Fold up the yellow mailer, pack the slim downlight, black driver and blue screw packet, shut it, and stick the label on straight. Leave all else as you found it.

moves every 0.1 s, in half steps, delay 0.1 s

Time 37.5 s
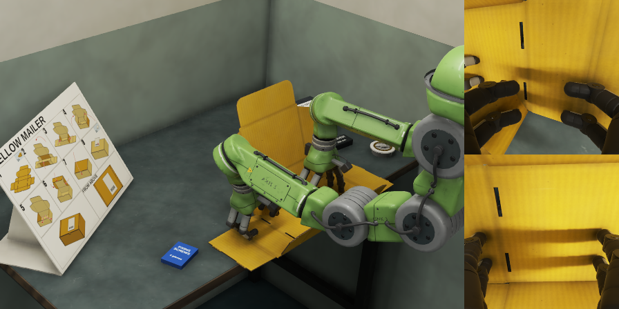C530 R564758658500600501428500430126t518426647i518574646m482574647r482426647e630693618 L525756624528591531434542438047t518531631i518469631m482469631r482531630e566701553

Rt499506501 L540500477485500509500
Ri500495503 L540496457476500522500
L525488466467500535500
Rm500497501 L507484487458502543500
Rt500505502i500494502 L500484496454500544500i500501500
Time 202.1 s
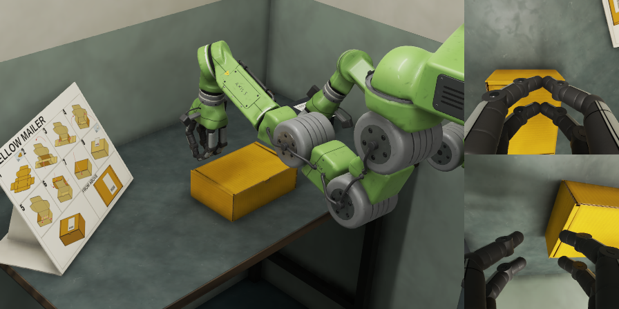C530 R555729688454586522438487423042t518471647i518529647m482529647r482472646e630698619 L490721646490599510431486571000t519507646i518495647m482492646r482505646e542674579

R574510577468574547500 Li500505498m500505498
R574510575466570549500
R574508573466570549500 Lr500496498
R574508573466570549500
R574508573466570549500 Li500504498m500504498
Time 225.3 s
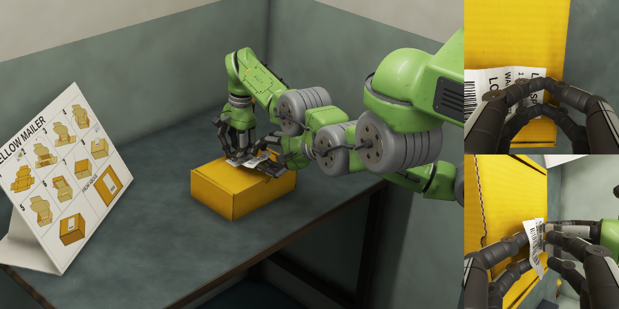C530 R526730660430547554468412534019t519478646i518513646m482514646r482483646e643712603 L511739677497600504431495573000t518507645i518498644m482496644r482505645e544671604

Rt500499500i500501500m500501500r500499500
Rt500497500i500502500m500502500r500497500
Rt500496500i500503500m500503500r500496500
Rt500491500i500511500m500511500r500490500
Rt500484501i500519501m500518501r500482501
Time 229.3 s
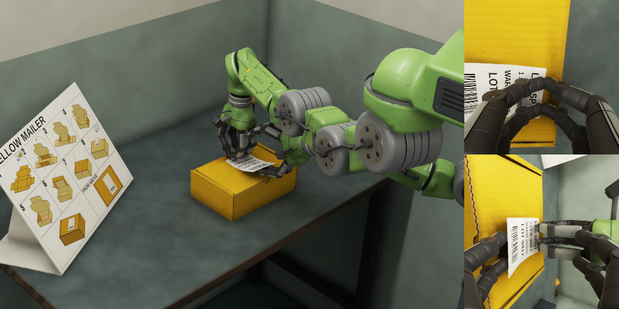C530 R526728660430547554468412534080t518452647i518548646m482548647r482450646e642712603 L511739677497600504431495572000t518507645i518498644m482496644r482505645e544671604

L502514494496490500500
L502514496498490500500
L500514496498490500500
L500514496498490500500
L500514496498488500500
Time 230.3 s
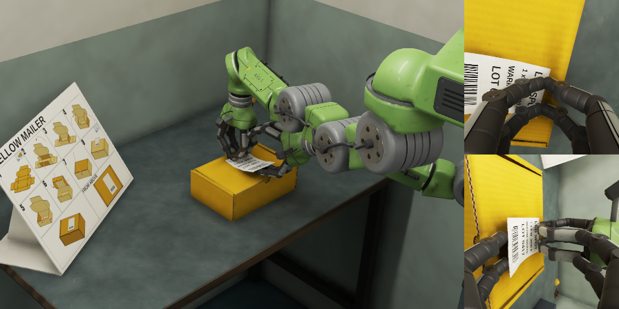C530 R526728660430547554468412534080t518452647i518548646m482548647r482452647e642712603 L511739677497600503422496563000t518507645i518498644m482496644r482505645e544669605

Ri500495500m500495500r500505500
R498502502t500503500i500495500m500495500r500505500
R498502502t500503500i500495500m500495500r500505500
R498504500500502500500t500503500i500495500m500495500r500505500
R498504498t500504500i500495500m500495500r500505500
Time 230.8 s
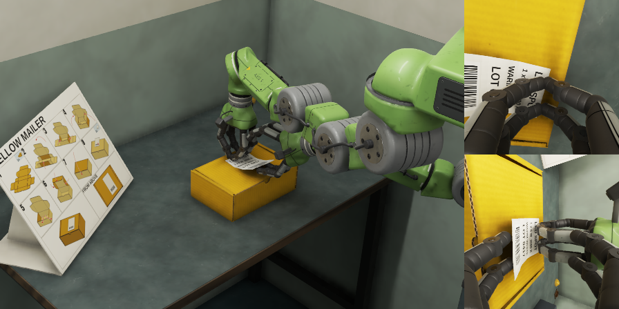C530 R525728661430546554468412534067t518457647i518540646m482540647r482459647e641712604 L511739677497600503422496563000t518507645i518498644m482496644r482505645e544669605

R498504498500502500500t500505500i500495500m500495500r500505500
R498504498498502500500t500505500i500495500m500495500r500505500
R498504498t500505500i500495500m500495500r500505500
R498504500500502498500t500505500i500495500m500495500r500505500
R500506500500502498500t500505500i500495500m500495500r500505500
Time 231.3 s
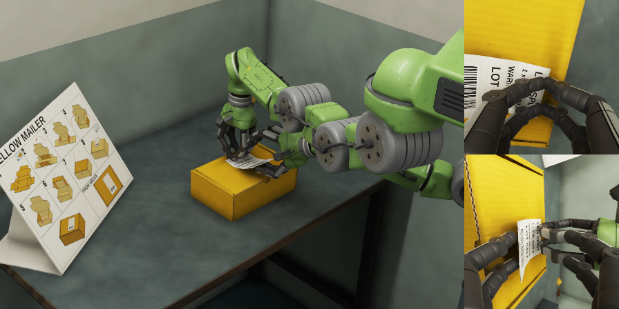C530 R525729660431547555468412535054t518464647i518534647m482534647r482466647e641712604 L511739677497600503422496563000t518507645i518498644m482496644r482505645e544669605

Rt500505500i500495500m500495500r500505500
R500506498498504500500t500505500i500495500m500495500r500505500
R498504498t500505500i500495500m500495500r500505500
R498504498t500505500i500495500m500495500r500505500
R498504498500502500500t500506500i500495500m500495500r500505500
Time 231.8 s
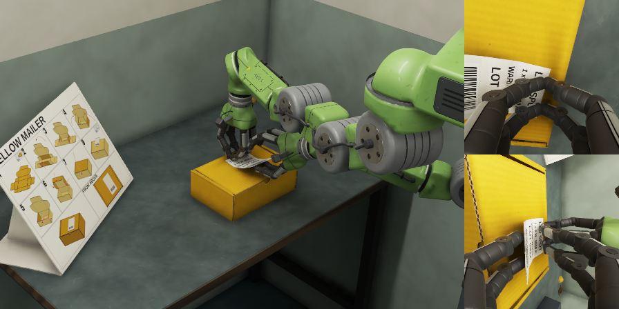C530 R525730660432548556469412537039t518472647i518527647m482527647r482473647e640712604 L511739677497600503422496563000t518507645i518498644m482496644r482505645e544669605

R498506498t500505500i500495500m500495500r500505500
R498504500500502498500t500506500i500495500m500495500r500505500
R500504500500502498500t500505500i500495500m500495500r500505500
R498504498498502500500t500505500i500495500m500495500r500505500
R498504498498502500500t500505500i500495500m500495500r500505500
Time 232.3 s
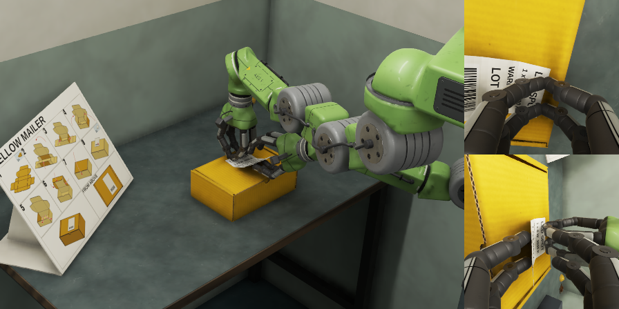C530 R525732660434548557468413537023t518481647i518520647m482520647r482480647e640712604 L511739677497600503422496563000t518507645i518498644m482496644r482505645e544669605

R498502500500504500500t500505500i500495500m500495500r500505500
R500504500t500505500i500495500m500495500r500505500
R500506498t500505500i500495500m500495500r500505500
R500506498498502498500t500505500i500495500m500495500r500505500
R498504498t500505500i500495500m500495500r500505500
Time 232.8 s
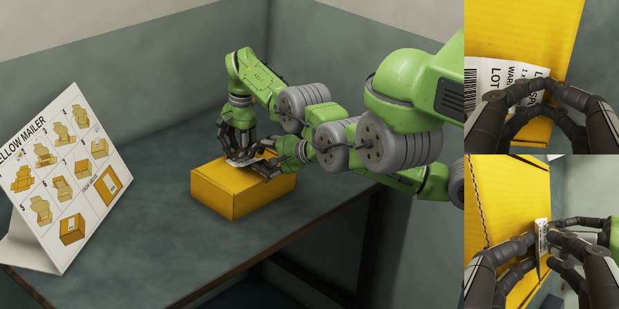C530 R525733659435549558469413538009t518488647i518513647m482513647r482487647e639712604 L511739677497600503422496563000t518507645i518498644m482496644r482505645e544669605

R498502498500502500500t500505500i500495500m500495500r500505500
R500504500500502500500t500505500i500495500m500495500r500505500
R500502500i500495500m500495500r500505500
Rt500503498i500495497m500495497r500505497
Rt500506496i500490495m500491495r500509495
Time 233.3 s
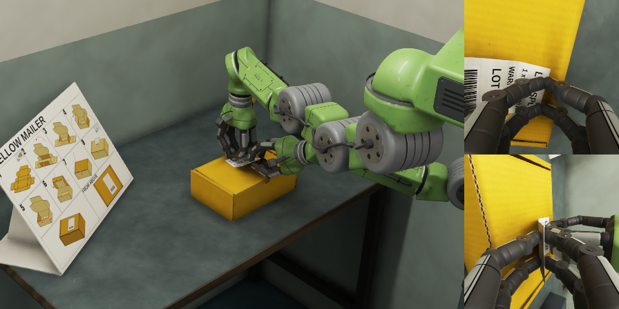C530 R525733659436549559469413539000t519494647i518507647m482507647r482493647e639712604 L511739677497600503422496563000t518507645i518498644m482496644r482505645e544669605

Rt500509495i500487493m500488493r500512493
hold
Ri500489495m500489495r500511495
hold
L501510494498502500500
L498490496498514500500
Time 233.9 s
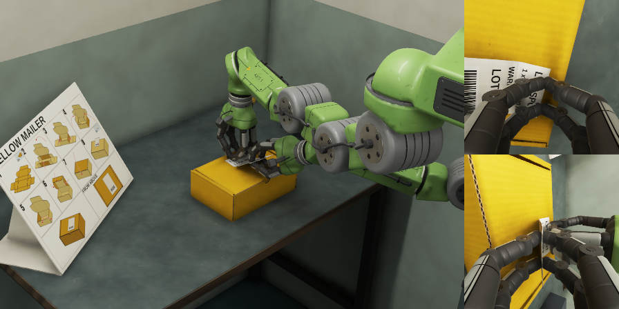C530 R525733659436549559469413539000t519495646i518506646m482506646r482494646e639712604 L511739677497600503422496563000t518507645i518498644m482496644r482505645e544669605

L497470494498526500500
L486466475500522500500
L474480450
L467494435
L465498437
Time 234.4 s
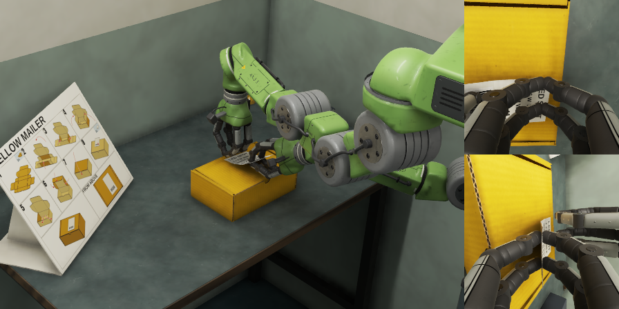C530 R524734660436550559469413539000t519495646i518506646m482506646r482494646e639712604 L507734671498600503432496573000t518507645i518498644m482496645r482505645e543671601

Re498498500 L475512444e493536465
L482526456
L492532473t500483491i500524485m500526484r500473483
L497526490t500490495i500515492m500517491r500482490
R500494502498500498500 L502516496t500498499i500505498m500507497r500492496
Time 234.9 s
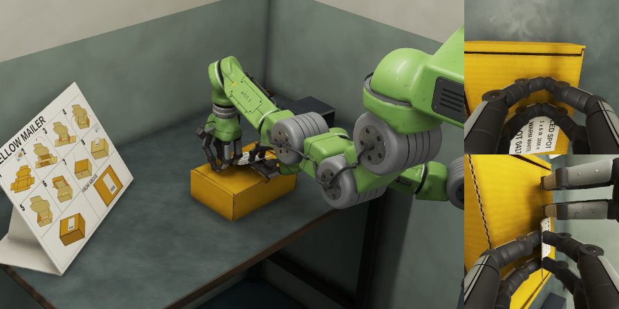C530 R524734659436549559469413539000t519495646i518506646m482506646r482494646e639712604 L501739660498600503431496573000t518507645i518498644m482496645r482505645e542680592

R498488504496500498500 Lt500497499
R494486505494500496500 Lt500487493i500519489m500521488r500478488
R494488505494500496500 Lt500477487i500531478m500533477r500466477
R493486507494500496500
R498486506494500496500 Lt500478487m500533477r500466477
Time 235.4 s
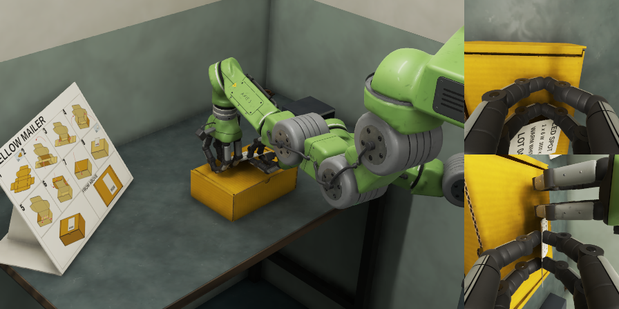C530 R523731660438553557467416542000t519495646i518506646m482506646r482494646e636711605 L501739661498600503431496573000t518507644i518498644m482495645r482505645e542680592

R498484504
R496484504496500498500 Lt500478487i500531478m500534477r500466477
hold
hold
hold
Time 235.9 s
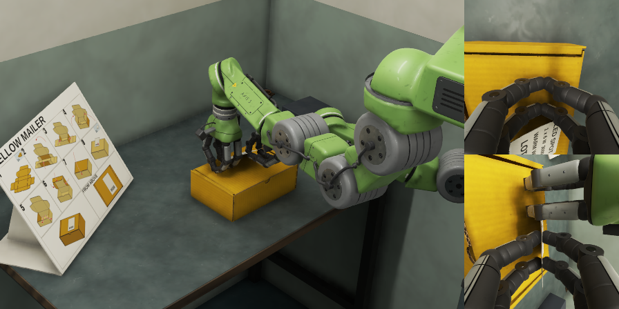C530 R522728662439557555465418545000t519495646i518506646m482506646r482494646e633709606 L501739661497600503431496573000t518507644i518497644m482495645r482505645e542680592

hold
R502494502506498504500 L498474500
R502490504511494509500 L494438505
R502486504513492511500 L491418517
R504488504513492511500 L496432524
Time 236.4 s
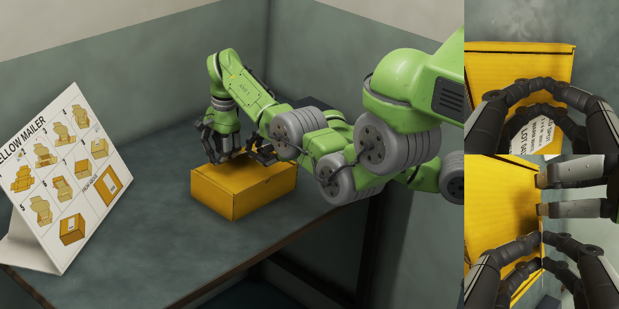C530 R522727662435552556467415540000t519495646i518506646m482506646r482494646e635710605 L500732662498600503431496573000t518507644i518497644m482496645r482505645e541677593

R506496502513494511500 L500460518
R506510499513494511500 L503484508
R506516497511496511500 L513500511
R508518495511496509500 L524500522
R511522491 L532502529t500484491i500524485m500526484r500473483
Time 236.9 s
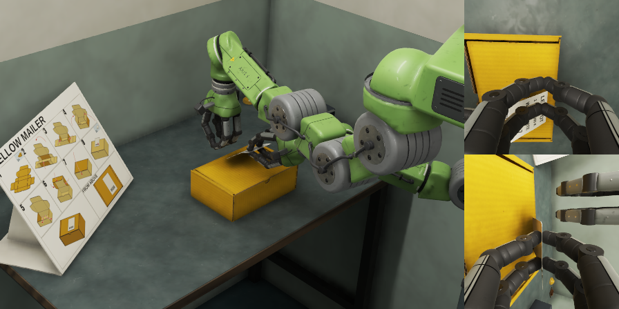C530 R523728663428540557473408530000t519495646i518506646m482506646r482494646e641713604 L501725666498600502431497573000t518507644i518497644m482496645r482505645e540669597

R513530487 L534504529t500490495i500515492m500517491r500482490
R513530487 L534504529t500498499i500505498m500507497r500492497
R509524489 L530502527t500502500i500498500m500501499r500498499
R505514492 L521500516t500502500i500498500m500501499r500499499
hold
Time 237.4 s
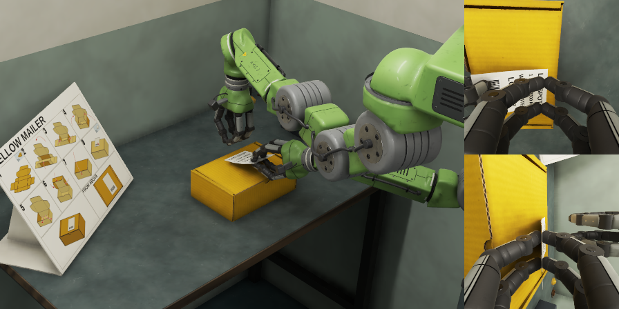C530 R526735661427537558474407528000t519495646i518506646m482506646r482494646e645715602 L509726674498600502431497573000t518510645i518496645m482494645r482506646e543666602

Lt500496498i500506497m500508496r500492496
Lt500485493i500520489m500521488r500478487
Lt500477487i500530479m500532478r500468477
Lt500485492i500521487m500523486r500477485
Lt500493496i500511494m500513493r500487493
R502498498 L504510500t500500499i500501499m500503498r500497498
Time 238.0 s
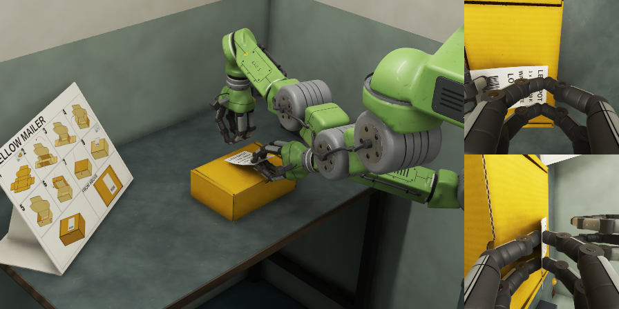C530 R526735660427537558474407528000t519495646i518506646m482506646r482494646e645715602 L509726674498600503431497573000t518508644i518498643m482495644r482505644e543666603

R504498494 L508526503t500503500i500497501m500498500r500501500
L510540503i500497501r500501500
L512544503i500498501m500499500
L510540503t500490496i500514493m500514492r500486492
L506532501t500480490i500527483m500526482r500473482
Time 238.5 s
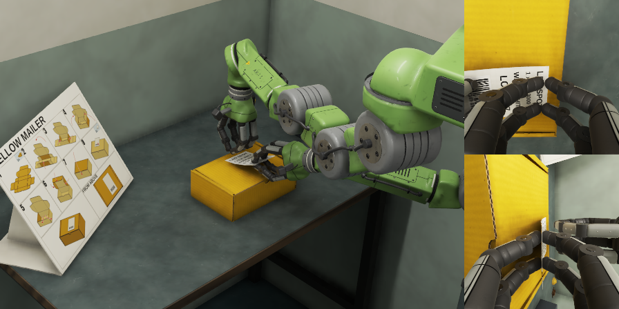C530 R526735660427537558474407528000t519495646i518506646m482506646r482494646e646715602 L511735676498600502431497573000t518511644i518495644m482493644r482507645e544669603

L500526496t500478488i500530479m500529479r500470478
L500524496t500486492i500520487m500520487r500479487
L500518496t500493496i500511494m500511495r500489494
L502512496t500491496i500514493m500514494r500486493
R500494500498500500500 Lt500482490i500526483m500527483r500473483
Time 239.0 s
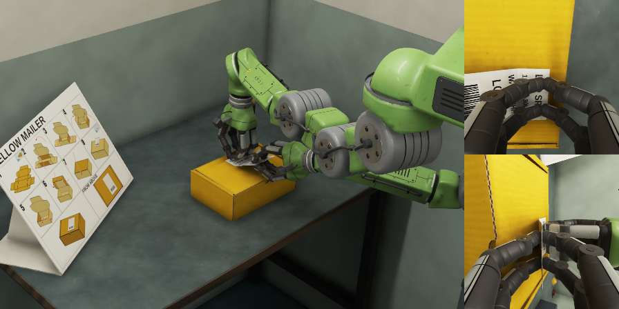C530 R526735660427537558474407527000t519494646i518506646m482506646r482494646e646715602 L511739676497600503431496573000t518508643i518497643m482495642r482505643e544672604

R498484504496500498500 Lt500479489i500529481m500530481r500469480
R493478507494500496500 Lm500530481
R491478509493500493500 Lt500479489m500531481r500469480
R494482505495498494500 L502512494i500530481r500468480
Li500530480
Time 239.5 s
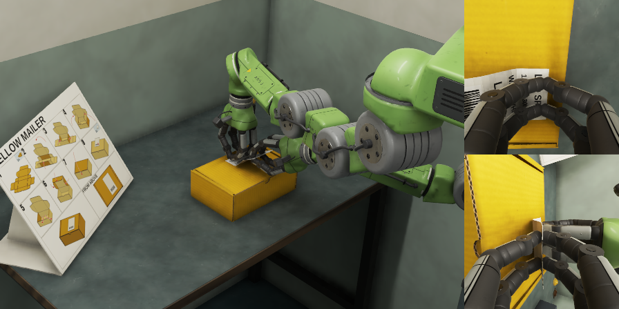C530 R525731662429542556471410532000t519495646i518506646m482506646r482494646e643714603 L511739676497600503431496573000t519507643i518497643m482496643r482505643e544672604

Lt500479488m500532480r500467479
hold
Rm500490496r500510496 Lt500478488
Rt500504498i500495498m500495498r500505498 Li500531480
Rt500499500i500501500m500501500r500500499 Lm500533480r500466479
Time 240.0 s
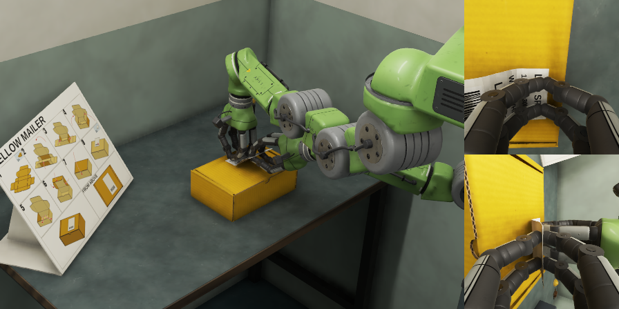C530 R524731662429543555470410532000t519495646i518507646m482506646r482494646e642713603 L511739676498600503431496573000t519507644i518497643m482495643r482505644e544672604

Rr500499500 Lm500533479
Rt500498500i500502500m500502500r500499500 Li500531479r500466478
Rt500498500i500502500m500503500r500499500 Lt500480489i500529481m500531481r500469480
Rt500497500i500504500m500504500r500497500 Lt500482490i500527483m500529483r500471482
Rt500491499i500509500m500509500r500491499 Lt500485493i500522488m500524487r500476487
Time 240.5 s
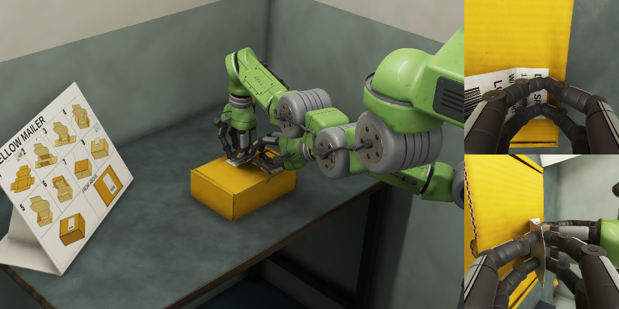C530 R525731662429543555470410532003t518490647i518509646m482508646r482490647e642713603 L511739676498600504431496573000t519507644i518497644m482495644r482504644e544672604

Rt500484499i500514500m500514500r500484499 Lt500484492i500523487m500526486r500475486
Rt500479499i500516501m500516501r500479499 Li500524486m500527485r500473485
Rt500482499r500481499 Lt500482491i500525485m500528484r500472484
Rt500488499i500506500r500486499 Lt500481490i500526483m500529483r500471483
Rm500503500 Lt500481489i500527482m500530481r500470481
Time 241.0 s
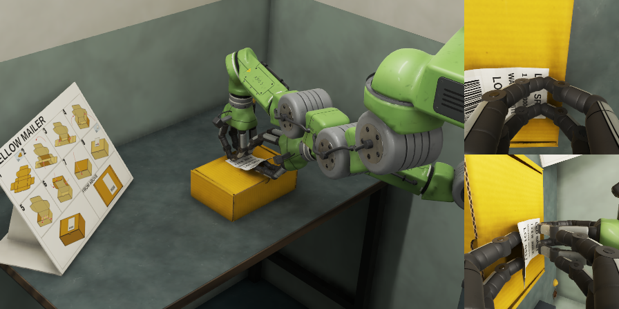C530 R525730662429543555470410532044t518467646i518526647m482525647r482467646e642713603 L511739676498600504431496573000t519507645i518497644m482495645r482504645e544672604

Rt500500501i500496499m500497499r500501500 Lt500499502i500499502m500501502r500500502
R500500500t500503501r500505501
Rr500506501
Rt500502501 Lt500495498i500507497m500507497r500492497
Lt500484492i500522488m500522488r500478488
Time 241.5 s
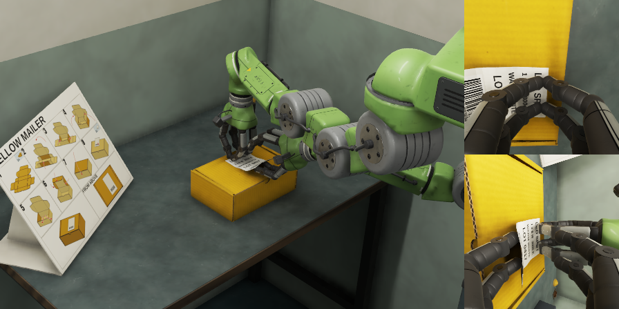C530 R525730662429543555470410532041t518467646i518523646m482523646r482467646e642713603 L511739676497600504431495573000t519507647i518495646m482494647r482506647e544671604

Lt500476485i500534477m500533477r500466477
Lt500474483i500536474m500536474r500463474
Li500535475m500535475
L500498498500500500500t500476484i500534475r500465475
Lm500533475
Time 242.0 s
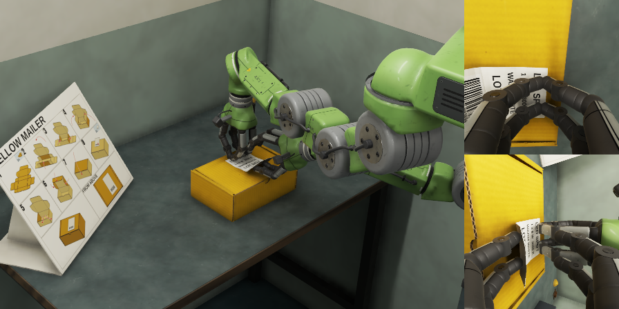C530 R525731662429543555470410532039t518468647i518523646m482523646r482468646e642713603 L511739676497600504431495573000t519506646i518497645m482496645r482505646e544672604

Lt500477484i500533475r500466475
Lt500478485i500532476m500532476r500467476
Lt500478485i500531476m500531476r500468475
Lt500483489i500524483m500525483r500474482
Lt500490493i500515490m500516489r500484489
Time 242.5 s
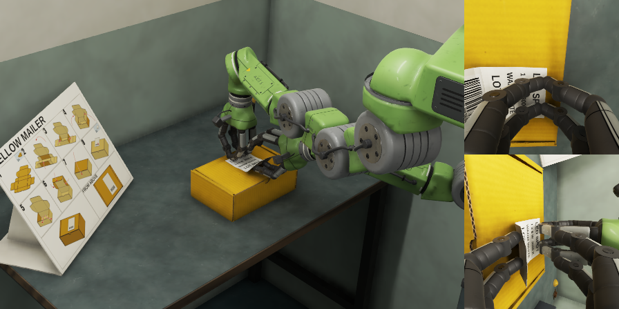C530 R524731662429543555470410532039t518468647i518523646m482523646r482468646e642713603 L511739677497600504431496573000t519506645i518497645m482495645r482505645e544672604

Lt500497497i500505497m500506496r500494496
Lt500502500i500498501m500499500r500501500
Lt500502500i500498501m500499500
Lm500499500
Lt500498499i500502499m500503498r500496498
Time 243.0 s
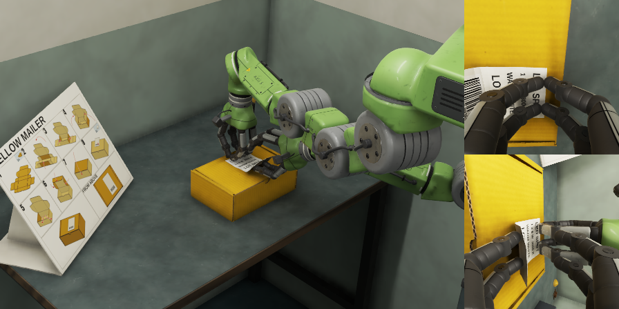C530 R524731662429543555470410532039t518468647i518523646m482523646r482468646e642713603 L511739677497600504431496573000t519510645i518495645m482493645r482507645e544672604

Lt500487494i500517490m500517490r500483490
Lt500478487i500529479m500529480r500471479
Lm500527481
Lt499488493i500518489m500518489r500482489
Lt499495497i500509496m500509496r500492496
Lt500502501i500499501m500499501r500501501
Lt500503501i500497502m500497502r500503502
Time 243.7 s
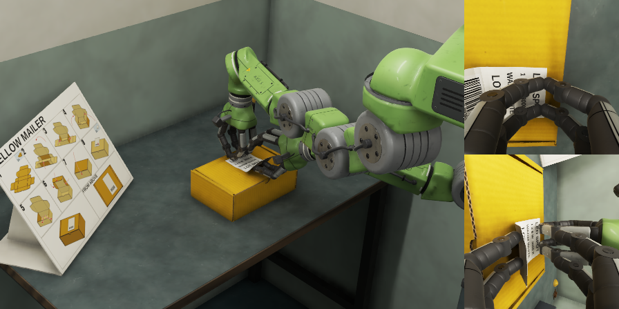C530 R524731662429543555470410532039t518468647i518523646m482523646r482468646e642713603 L511739677497600504431496573000t518508643i518497643m482494643r482506643e544672604

Li500497501r500502501
Lt500498498i500503498m500503498r500496498
Lt500486493i500518489m500519489r500481489
Lt500477487i500530479m500530479r500470479
Lt500480489i500527482m500527482r500473481
Lt500488494i500519489m500518490r500482489
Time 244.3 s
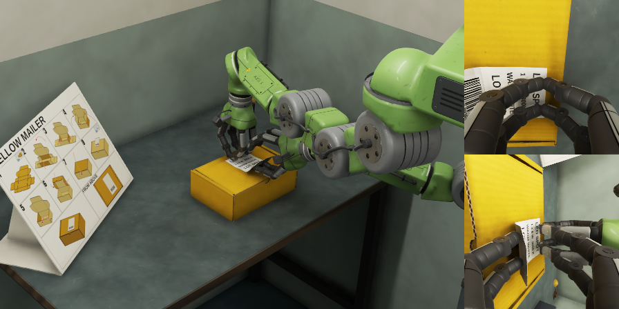C530 R524731662429543555470410532039t518468647i518523646m482523646r482468646e642713603 L511739677497600504431496573000t519507643i518497643m482495642r482505643e544672604

Lt500495498i500509496m500508497r500491496
Lt500502500i500499501m500499501r500501501
Lt500504501i500497502m500497502r500503502
hold
Lt500498499i500503498m500503498r500496498
Lt500486493i500519489m500519489r500481489
